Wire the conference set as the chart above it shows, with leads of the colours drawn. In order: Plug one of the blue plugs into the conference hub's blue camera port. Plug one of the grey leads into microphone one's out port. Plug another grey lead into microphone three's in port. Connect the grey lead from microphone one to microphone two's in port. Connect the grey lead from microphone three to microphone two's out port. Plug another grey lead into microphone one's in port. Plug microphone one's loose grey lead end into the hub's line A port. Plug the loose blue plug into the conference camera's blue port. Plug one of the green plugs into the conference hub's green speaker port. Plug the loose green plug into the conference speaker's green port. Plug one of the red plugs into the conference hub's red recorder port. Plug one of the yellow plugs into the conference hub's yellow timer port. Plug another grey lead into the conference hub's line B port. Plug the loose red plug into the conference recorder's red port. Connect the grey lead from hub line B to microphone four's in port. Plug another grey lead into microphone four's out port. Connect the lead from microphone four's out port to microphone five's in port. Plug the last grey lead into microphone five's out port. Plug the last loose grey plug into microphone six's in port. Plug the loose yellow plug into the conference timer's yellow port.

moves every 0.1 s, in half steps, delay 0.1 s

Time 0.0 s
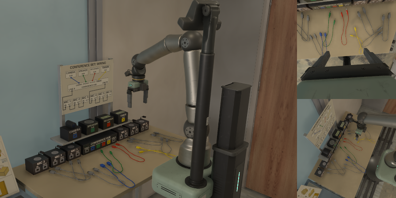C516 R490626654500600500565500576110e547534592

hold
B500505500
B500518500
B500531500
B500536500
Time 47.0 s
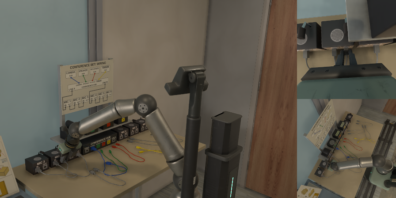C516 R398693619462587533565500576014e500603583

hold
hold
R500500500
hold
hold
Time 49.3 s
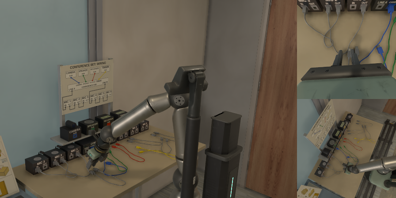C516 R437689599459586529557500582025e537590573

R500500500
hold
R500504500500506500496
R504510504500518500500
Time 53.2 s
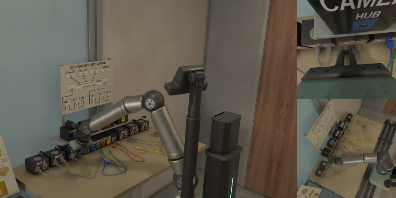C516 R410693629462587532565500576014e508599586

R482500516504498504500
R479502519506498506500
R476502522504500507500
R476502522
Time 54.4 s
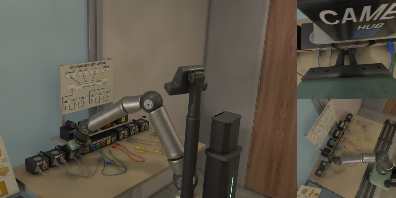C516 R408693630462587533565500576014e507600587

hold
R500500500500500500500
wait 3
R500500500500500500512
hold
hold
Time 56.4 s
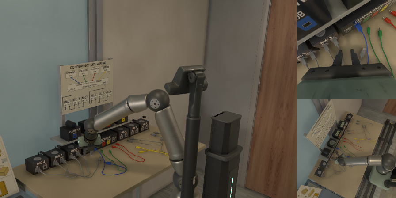C516 R428689633483587547594500534026e513596579

R546500510500536500500
R544502509500534500500
R544502509500528500500
R536500506500520500500
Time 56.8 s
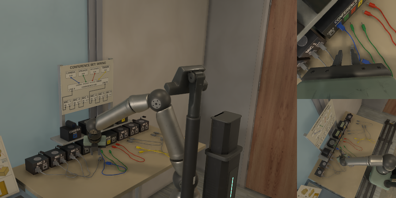C516 R438689635495587550600500509026e515596578

R520500502
hold
R500500500500502500500
hold
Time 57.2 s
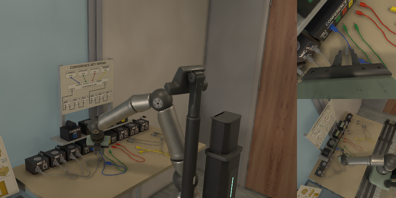C516 R442689635499587550600500502026e517595577

hold
R500518503
R500536506
R500538506
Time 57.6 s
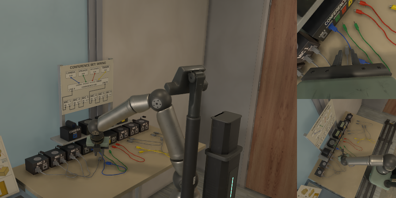C516 R441692635499587550600500501026e516595578

R500528503500498500500
R500516500
R500506500
hold
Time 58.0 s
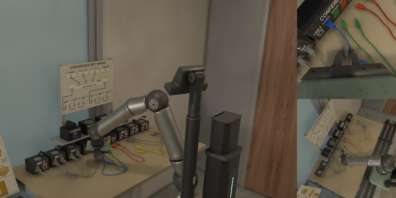C516 R442697636499587550600500502026e512597578

hold
R500500500500500500474
hold
hold
hold
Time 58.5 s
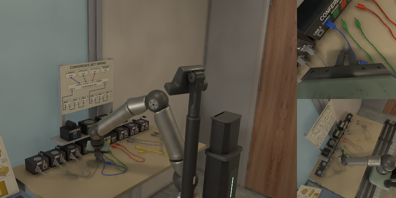C516 R442697636499587550600500502014e512597578

R501490499500496500500
R503476497500490500500
R500470503500480500500
R493478510500472500500
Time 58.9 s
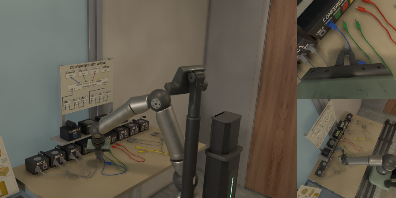C516 R442694636496587550600500508014e515596578

R486488514500466500500
R481496517500464500500
R479500519500466500500
R478502518500466500500
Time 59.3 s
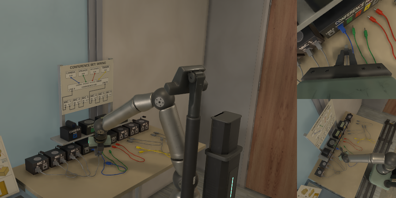C516 R438692639483587547594500533014e519594579

R479502516500464500500
R479502516500464500500
R479502516500464500500
R478504515500464500500
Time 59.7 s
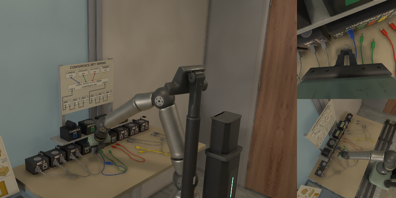C516 R434692643472587541582500558014e519595583

R476504516500468500500
R475504518500472500500
R482502513501482501500
R493500507501492501500
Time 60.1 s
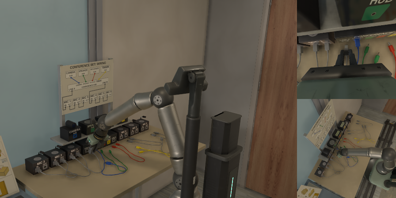C516 R429693647463587533567500575014e519596589

hold
hold
R500500500
R497500500
R493500504
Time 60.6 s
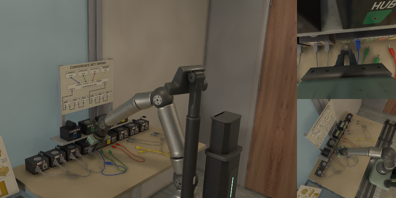C516 R428693647462586533565500576014e519596590

R490500507499500499500
R490500507
R489500509
R488502510501500501500
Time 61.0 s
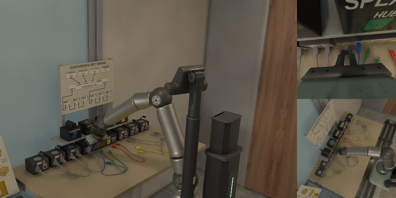C516 R426693649463587532565500576014e517597591

R485502513502500504500
R481502517503500506500
R476502522506500506500
R475502523507500507500
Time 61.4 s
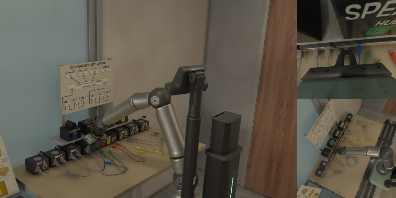C516 R425693650462587532565500576014e516598592

R478502520
hold
hold
R489500509502500504500
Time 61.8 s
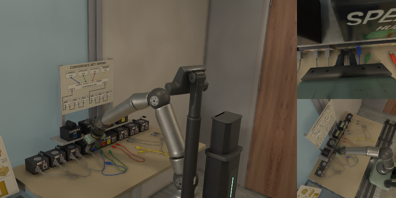C516 R424693650462587533565499576014e515598593

R500500500499500501500
R503500497
hold
hold
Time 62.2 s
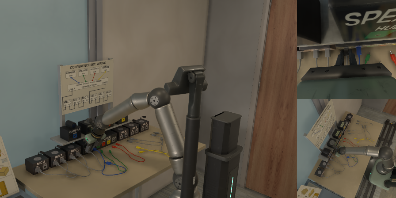C516 R424693650462587532565500576014e515598593

R500500500
hold
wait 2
R500500500500500500511
hold
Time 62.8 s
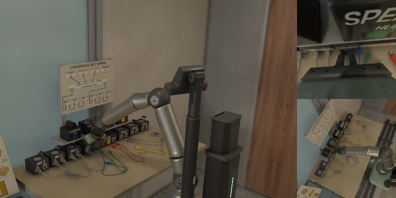C516 R424693650462587532565500576014e515598593

hold
hold
R508494494500498500500
R526480478500492500500
R547472462500484500500
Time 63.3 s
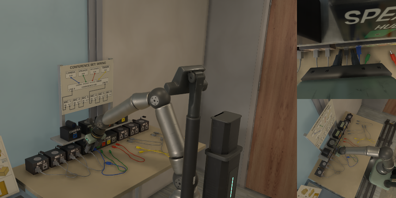C516 R425693650462587532565500576025e516597592

R569484447500476500500
R583496436500468500500
R587500434500464500500
R582502437500468497500
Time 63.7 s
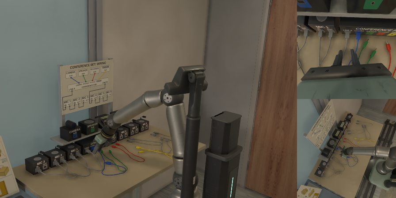C516 R439689639456586525550500587025e532592584

R569502445499474499500
R550502459499482499500
R525502482
R506502494500498500500
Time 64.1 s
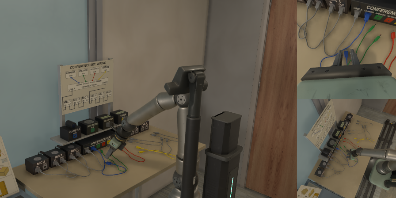C516 R454689627453587516532500595025e544589573

R500500500
hold
R500506500
R500524500499504499500
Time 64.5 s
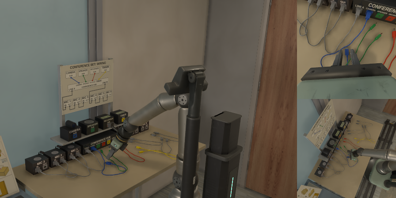C516 R455689626452586516531500595025e544589572

R500536500499508499500
R500534500
R501524499
R500512500
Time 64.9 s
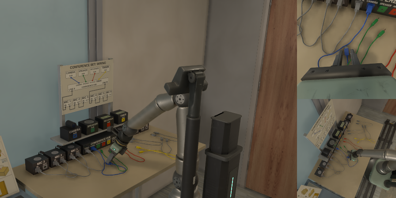C516 R455696626453587517535500594025e542590575

hold
R500500500
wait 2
R500500500500500500475
hold
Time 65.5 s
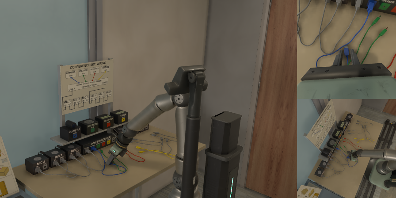C516 R455697626453587517535500594025e541590576

hold
hold
R500498500
R499480499500502500500
R493458496500506500500
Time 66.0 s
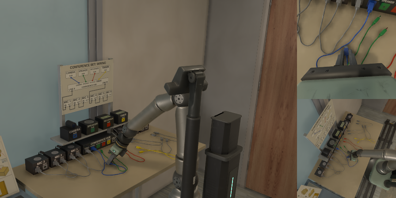C516 R455697626454587517535500594014e541590576

R470444499500510500500
R444440504500516500500
R428442506500518500500
R424444508500520500500
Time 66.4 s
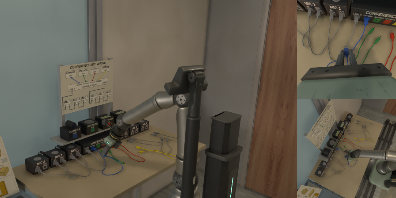C516 R446684626456587521543500590014e542589574

R422446509500520500500
R422446509500520500500
R424446510499520501500
R422450512500518503500
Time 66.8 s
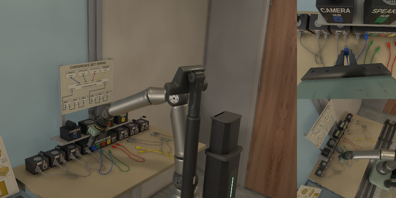C516 R429672628460587528557500582014e534591581

R433466519501516501500
R445484523500512500500
R468494519500506500500
hold
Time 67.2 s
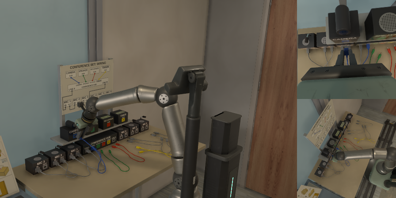C516 R416666633463587532565500576014e523594588

R500500500
hold
R500500500
hold
R499500501
R494500503
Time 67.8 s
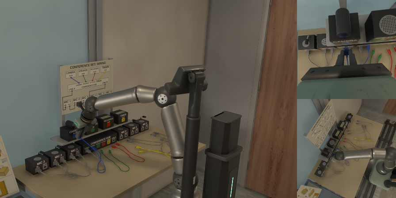C516 R415665633463587532565500576014e522595589

R492498506
R489498509
R489500509
R490502507501500501500
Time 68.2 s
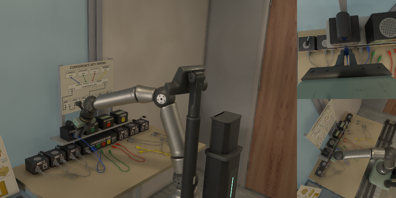C516 R413665634463587532565500576014e520596590

R489502509
R482504516503500506500
R478504520504500507500
R476504522506500508500
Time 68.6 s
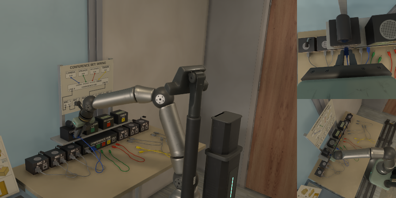C516 R412665635463587532565500576014e519596591

R476504522
hold
hold
R490502510502500504500
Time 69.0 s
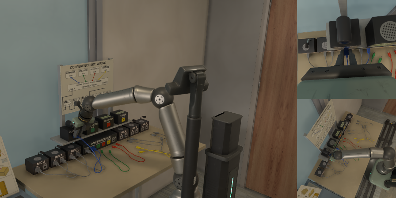C516 R412665636463587533565500576014e518596591

R500500500499500501500
R503500497
hold
hold
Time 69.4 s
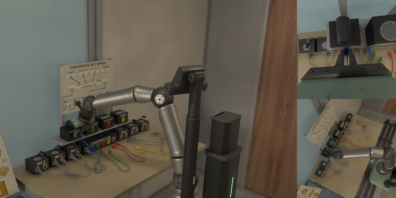C516 R412665636462587532565501576014e519596591

R500500500
hold
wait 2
R500500500500500500510
R500500500500500500509
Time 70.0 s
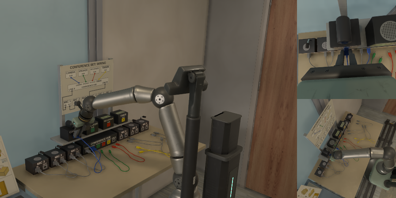C516 R412665636462587532565501576014e519596591

hold
hold
R504490498
R514464500500504500500
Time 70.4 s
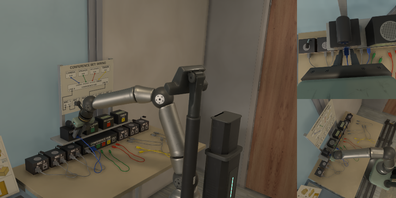C516 R412665636462587532565501576023e519596591

R531446511501510499500
R549452538500516500500
R567468563500520500500
R575486574500520500500
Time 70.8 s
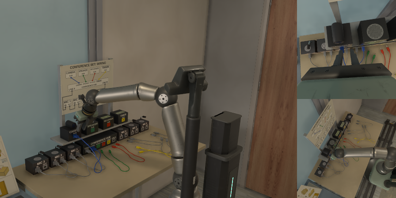C516 R418656639465587535571500571023e524594588

R577500573500520500500
R575518572500522500500
R564540561500522500500
R536572537500522500500
